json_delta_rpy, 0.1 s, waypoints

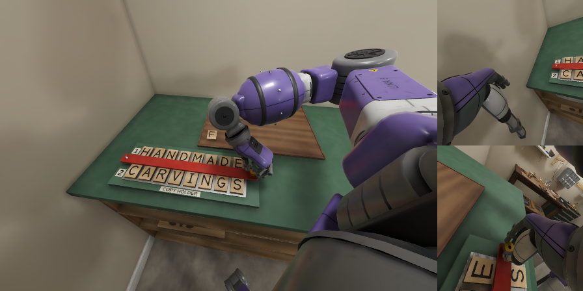R 276 -301 60, -1 0 -100, -90 -44 1, 20, tips 15 29 124, 24 63 126, 5 64 125, -10 43 55. L 445 222 247, 0 0 -100, -100 0 0, 96, tips 15 12 123, 21 -106 124, 4 -106 125, -13 -107 122. Base. Head -40 47. Camera 152 -51 448, 52 -44 -73, -64 -76 0

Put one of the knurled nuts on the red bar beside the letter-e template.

{"right": {"position": {"x": 0.2, "y": -0.1, "z": -0.6}, "rotation": {"roll": 0.0, "pitch": 0.0, "yaw": -5.8}, "grip": 0.05, "thumb": {"thumb_x": 1.7, "thumb_y": 14.9, "thumb_z": -3.9}, "index": {"index_x": -1.4, "index_y": -8.7, "index_z": -2.7}, "middle": {"middle_x": 0.0, "middle_y": -7.8, "middle_z": -2.9}, "ring": {"ring_x": 0.0, "ring_y": -0.2, "ring_z": 0.2}}, "left": {"position": {"x": 0.4, "y": 0.0, "z": -0.3}, "rotation": {"roll": 0.0, "pitch": -0.1, "yaw": 0.1}}, "base": {"forward": 0.3, "left": 0.2, "turn_left": 0.0}, "head": {"pan": 0.2, "tilt": 0.0}}
